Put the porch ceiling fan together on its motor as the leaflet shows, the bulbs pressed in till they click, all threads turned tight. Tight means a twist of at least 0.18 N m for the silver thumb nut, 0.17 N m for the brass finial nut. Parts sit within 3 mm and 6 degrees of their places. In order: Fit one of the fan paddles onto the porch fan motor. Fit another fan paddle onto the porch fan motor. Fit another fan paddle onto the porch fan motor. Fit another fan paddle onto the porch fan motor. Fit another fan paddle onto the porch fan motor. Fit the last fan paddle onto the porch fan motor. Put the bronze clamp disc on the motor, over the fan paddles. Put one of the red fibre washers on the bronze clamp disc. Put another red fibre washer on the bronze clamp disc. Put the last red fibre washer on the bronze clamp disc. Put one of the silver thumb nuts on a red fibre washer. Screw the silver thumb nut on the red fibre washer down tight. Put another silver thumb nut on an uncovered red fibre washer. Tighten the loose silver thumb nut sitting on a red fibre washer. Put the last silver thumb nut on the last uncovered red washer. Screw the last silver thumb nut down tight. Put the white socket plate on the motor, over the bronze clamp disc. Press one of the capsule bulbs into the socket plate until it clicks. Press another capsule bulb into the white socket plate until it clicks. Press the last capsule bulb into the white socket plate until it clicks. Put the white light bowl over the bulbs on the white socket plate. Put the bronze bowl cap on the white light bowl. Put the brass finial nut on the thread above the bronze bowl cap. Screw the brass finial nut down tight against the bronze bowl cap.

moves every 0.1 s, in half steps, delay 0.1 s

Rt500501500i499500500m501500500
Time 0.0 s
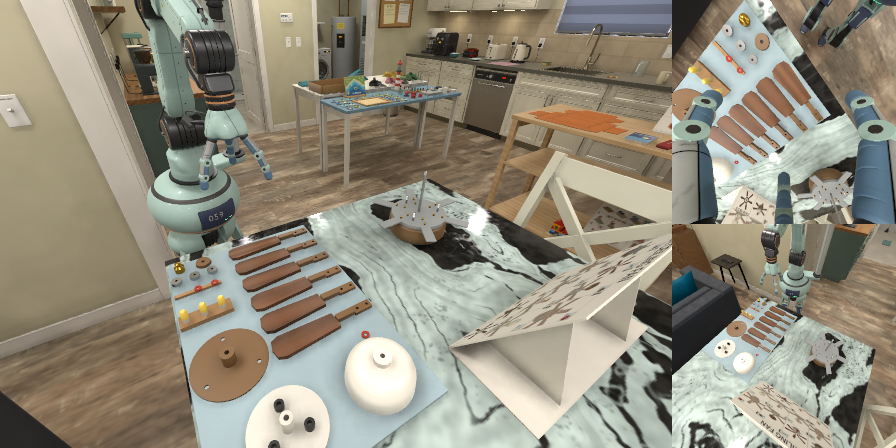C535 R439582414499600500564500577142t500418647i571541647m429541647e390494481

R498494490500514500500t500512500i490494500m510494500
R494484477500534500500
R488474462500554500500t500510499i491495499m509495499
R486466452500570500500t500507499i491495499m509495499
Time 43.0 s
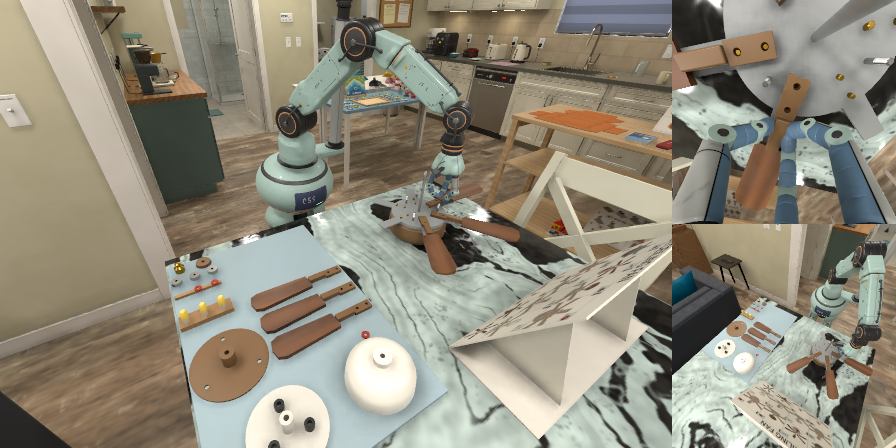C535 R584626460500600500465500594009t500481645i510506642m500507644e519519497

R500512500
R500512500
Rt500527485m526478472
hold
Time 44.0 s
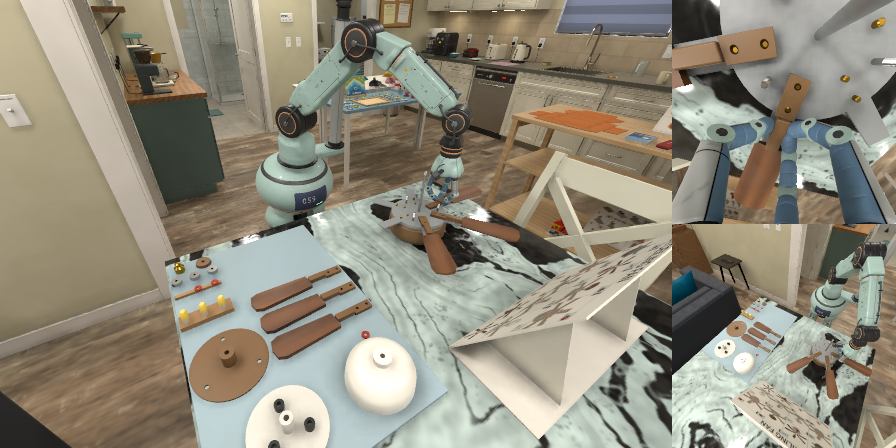C535 R584627461500600499463501593013t500479646i511507643m499508645e520519497

R498496500500494500500t500493501i506503503m482506502
R498494500500494500500t500496501i507504503m481505502
R498496500500492500500t500502501i505503503m489502502
R498496499500492500500t500503500i504502502
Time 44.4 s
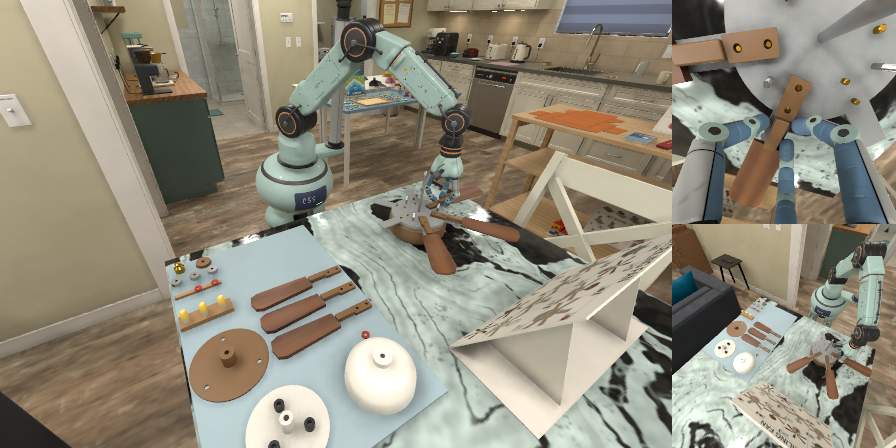C535 R584627461500600500459500591030t500472646i517510645m484513646e519519497

R498496499500494500500m498500501
R498496499500496500500
R498496500
R500492500500498500500
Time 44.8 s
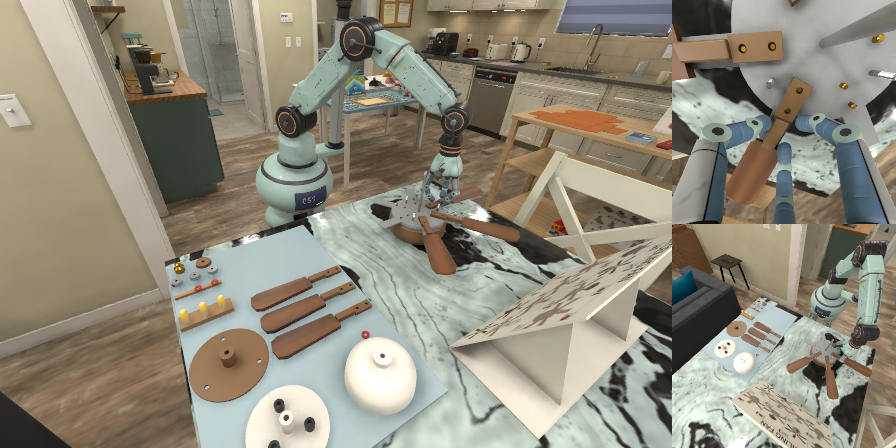C535 R583626460500600500455500589033t500475646i521512647m479513647e519518497

R500486500
R500478500
R500472500
R500468500
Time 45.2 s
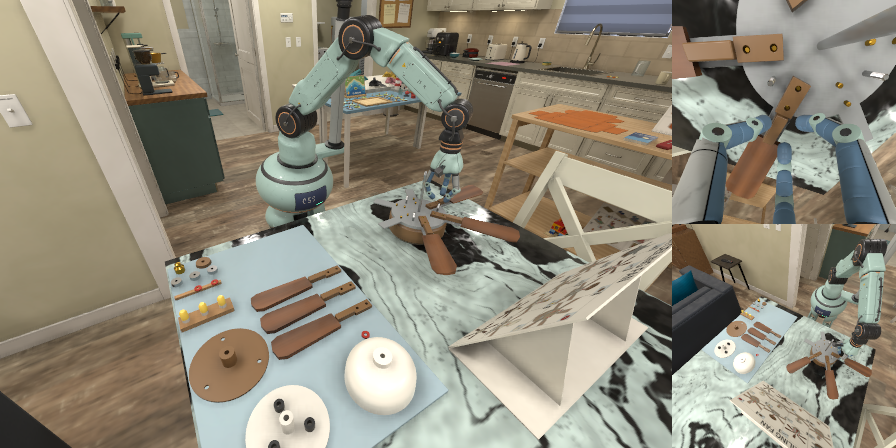C535 R583623460501600500454500589033t500475646i521512647m479513647e518517497

R500466500
R500468500
R500472500
R500484500
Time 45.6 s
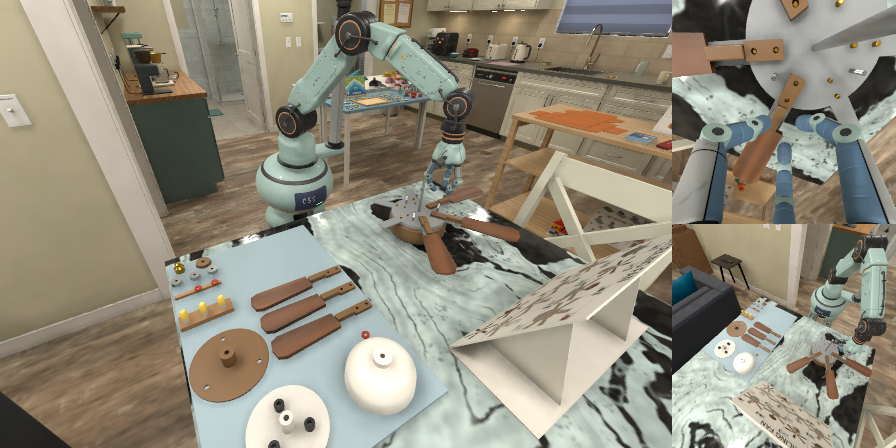C535 R583616460501600500454500589033t500475646i521512647m479513647e515515499

hold
hold
R500482500
R500458500
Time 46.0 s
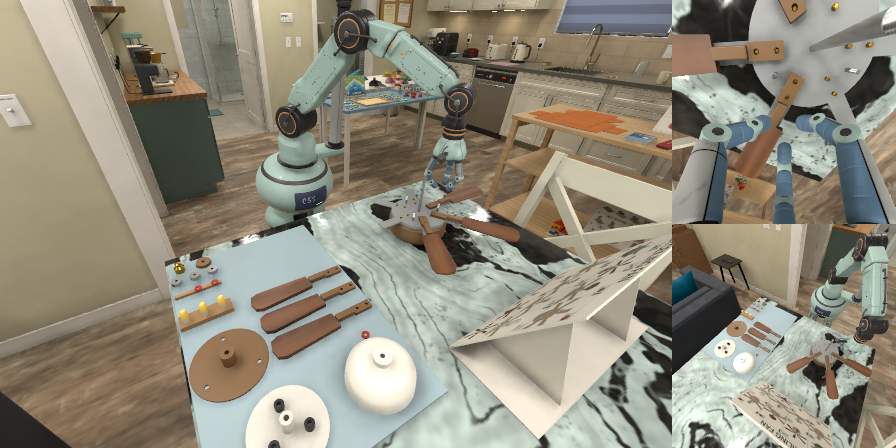C535 R583614460501600500454500589033t500475646i521512647m479513647e515514499

R498428499500502500500
R492406494500508500500
R475404482500524502500
R457414468500542502500
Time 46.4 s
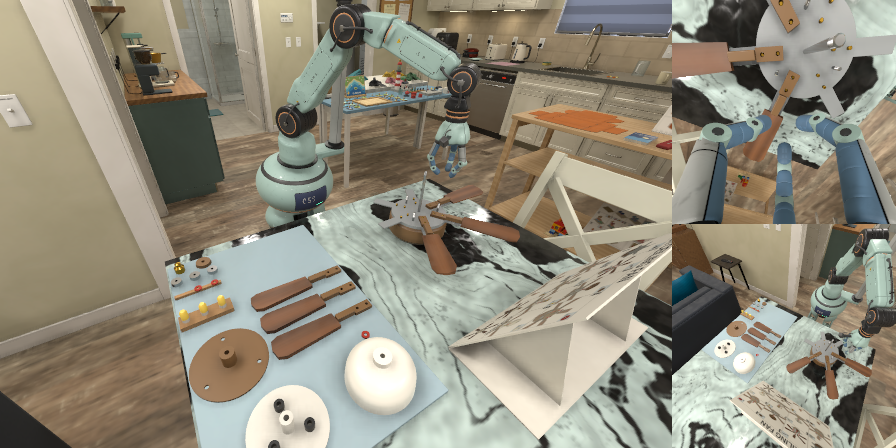C535 R583599460501600500456501590033t500475646i521512647m479513647e511510501

R433442447502566500500
R410474432502584500500
R402494424500592502500
R402504424500596502500
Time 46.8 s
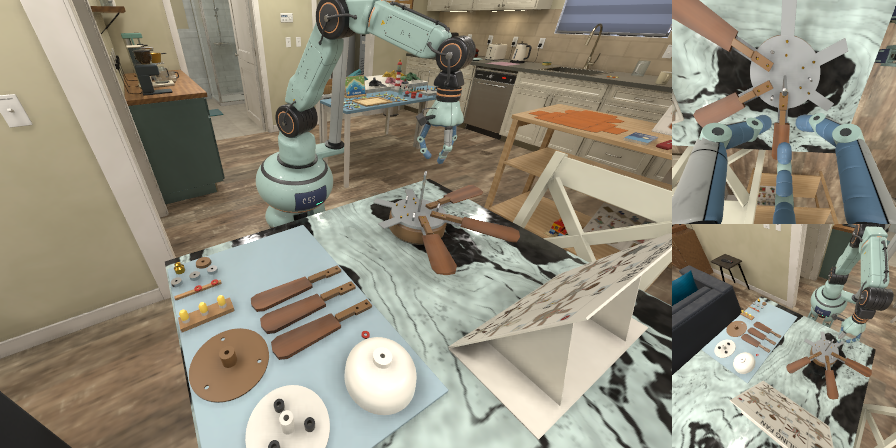C535 R568586449501600500502500600033t500475646i521512647m479513647e501505501

R405514425500594502500
R403524426500592502500
R405532427500590500500
R407540429500590500500
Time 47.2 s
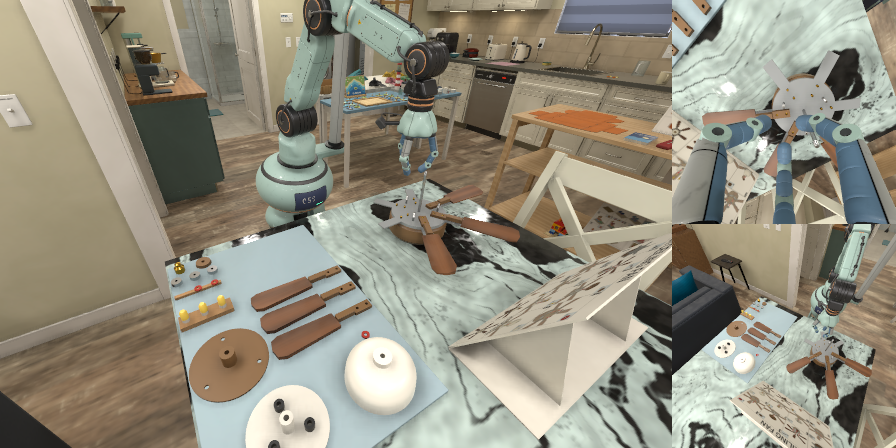C535 R547589433500600500567499574033t500475646i521512647m479513647e493503497

R410546430500588502500
R410548432500586502500
R410550430498586500500
R410550432498586500500
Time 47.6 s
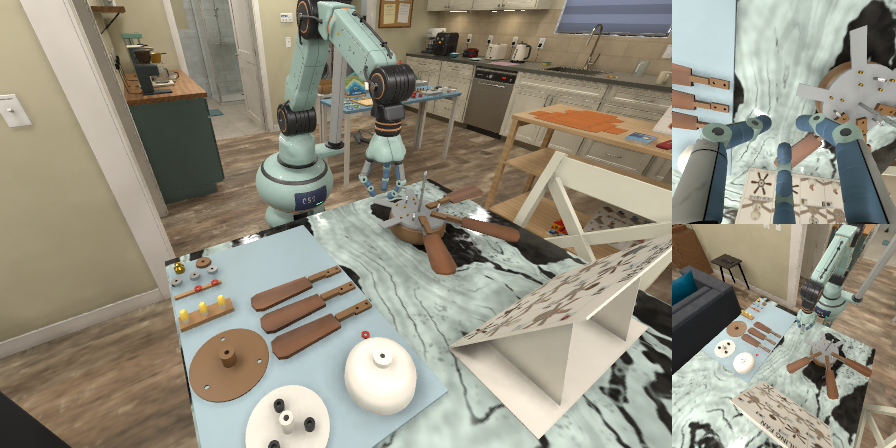C535 R527599418501600501599499515033t500475646i521512647m479513647e488506489

R413548434500586502500
R412548432500586502500
R410552432498586500500
R413554435498584500500
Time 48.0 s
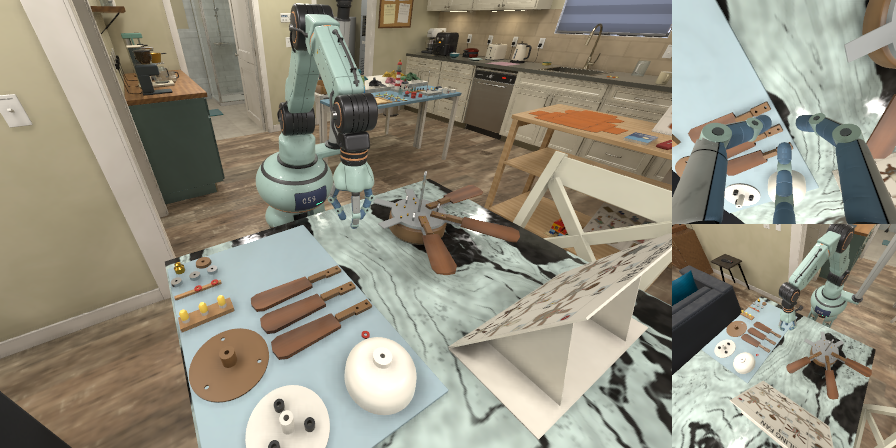C535 R507609403500600501587500451033t500475646i521512647m479513647e484512478

R428564444498570500500
R446574458500552500500
R472570478500528500500
R492554494498510500500
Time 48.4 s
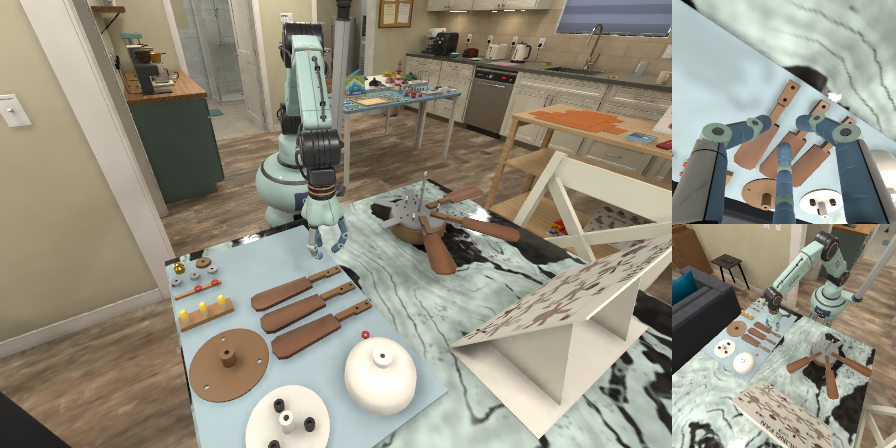C535 R491624391501600501550500413033t500475646i521512647m479513647e479522466

R500530500
hold
R500502502
hold
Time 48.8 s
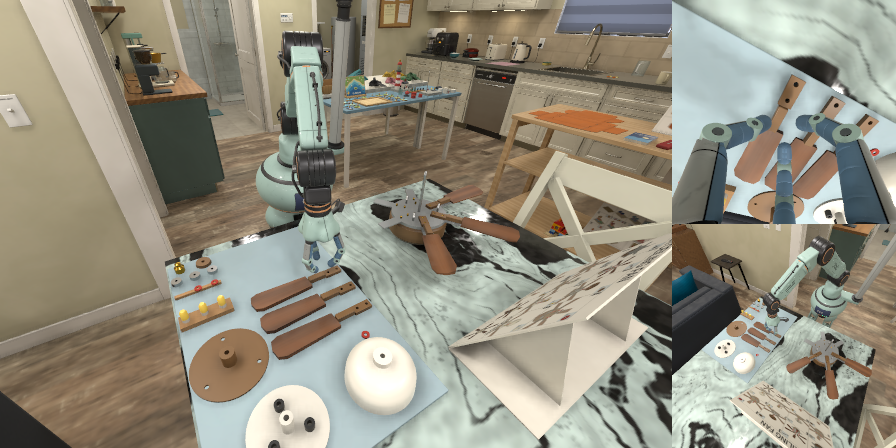C535 R490631390500600500546500411033t500475646i521512647m479513647e479525464

R500504500
R499518496
R497536495
R497544497
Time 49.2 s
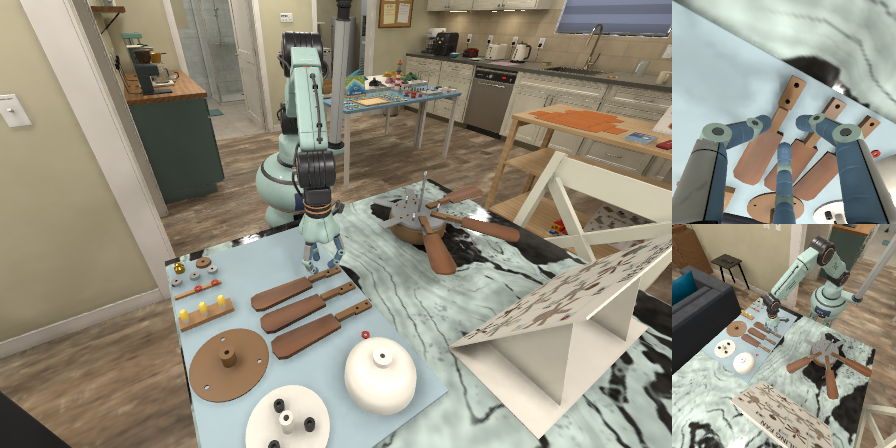C535 R490633390500600500546500411033t500475646i521512647m479513647e479526463

R500540498
R500532500
R500522500
R500512500
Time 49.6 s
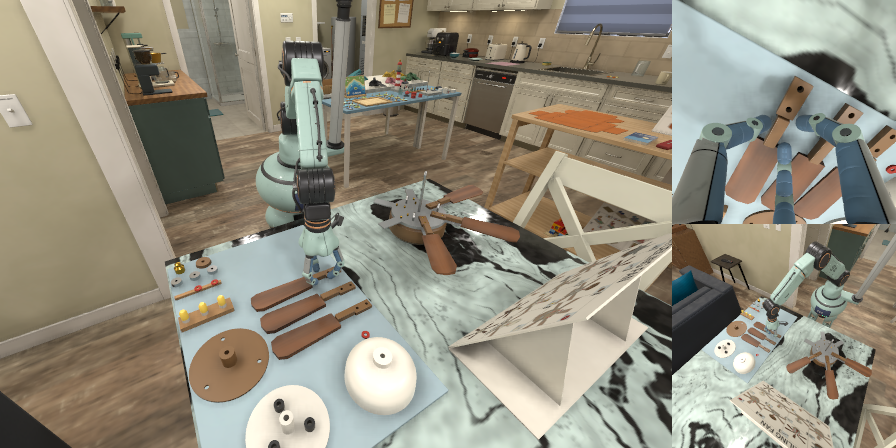C535 R489641389500600500546500411033t500475646i521512647m479513647e479530460

Rm498500500
hold
Ri501501500
Rm498500501
Rt500504500i496498500m502498500
Rm503498500
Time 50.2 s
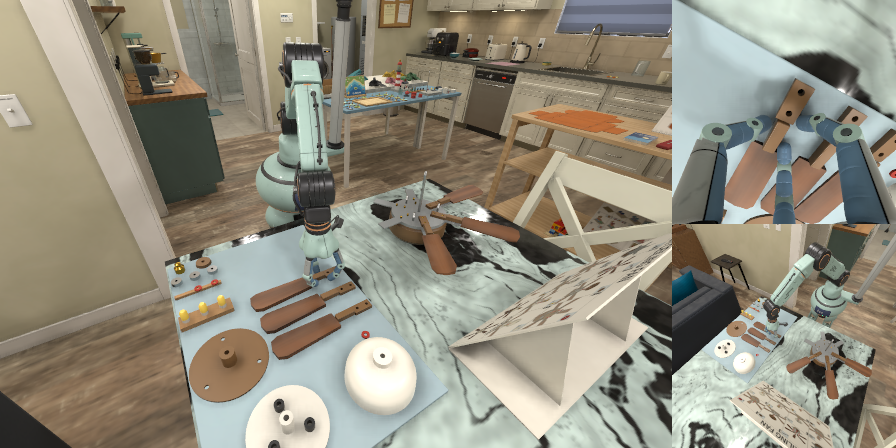C535 R490643389500600500546500411033t500475646i521512646m479512646e479531459

Rt500504500m504498500
Rt500504500i496497500m504498500
Rt500502500i496497500m504498500
Rt500499500i500499500m504497500
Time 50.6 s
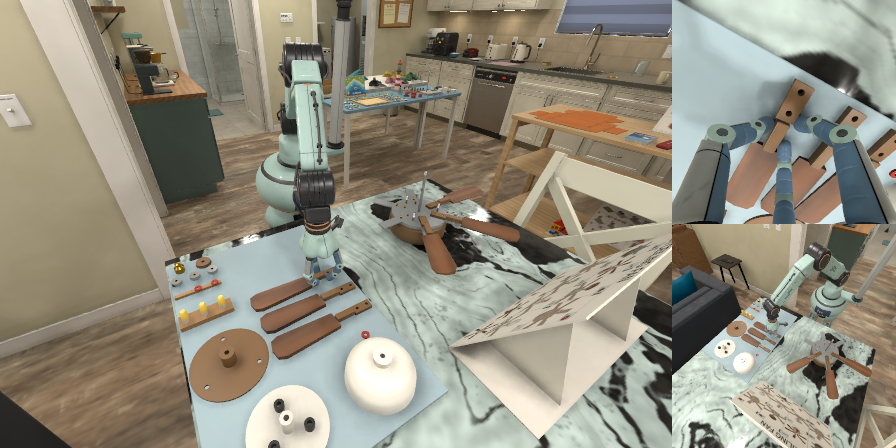C535 R490642389500600500546500411025t500479647i518511647m483510646e479531460

Ri501500500m504497500
Rm504497500
Rm504497500
Rm504497500
Rm505497500
Rm505496500
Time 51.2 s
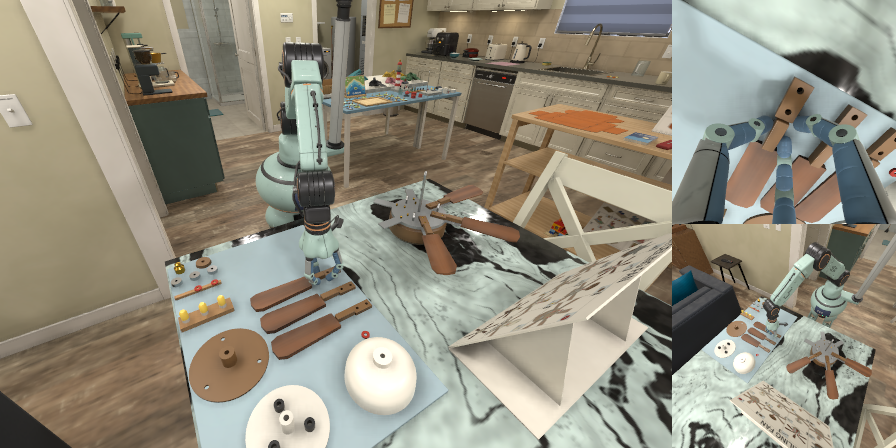C535 R489642389500600500546499411023t500477647i518510647m488508647e479531460

Rm505496500
Rm506496499
Rm507495499
R501506504t500507497i491495496m510494494
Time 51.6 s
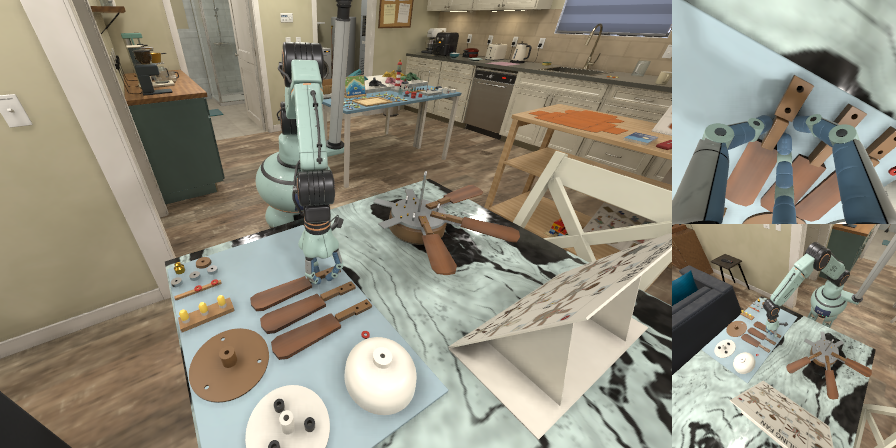C535 R489642389500600499546499411021t500476647i518510647m491506648e479530460

Rt500519492i477487487m522486483
Rt500529484i467482475m531480469
Rt500529483i472484476m529479469
Rt500529483
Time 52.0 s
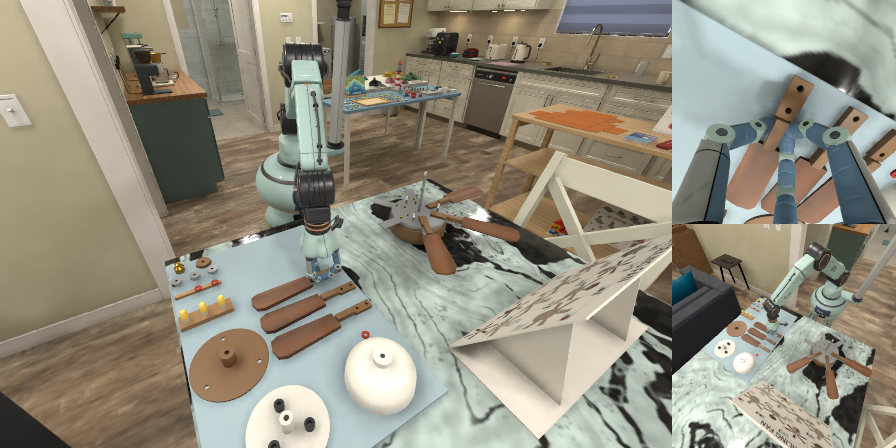C535 R489643389500600500546500411008t500479646i509505642m498505644e479531460

Ri474485478
hold
hold
R500490500
R500474500
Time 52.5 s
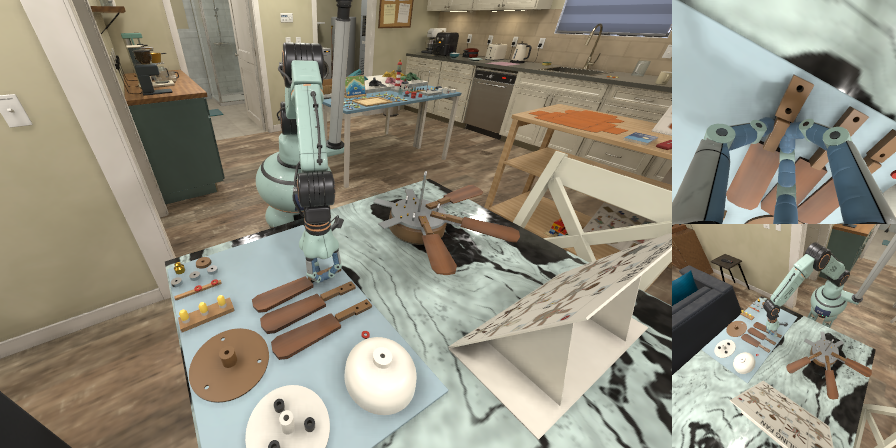C535 R489643389500600500546500411008t500480645i509505642m499506644e479531459

R502446500
R503420503500502500500
R510400514500510500500
R521398526500520500500
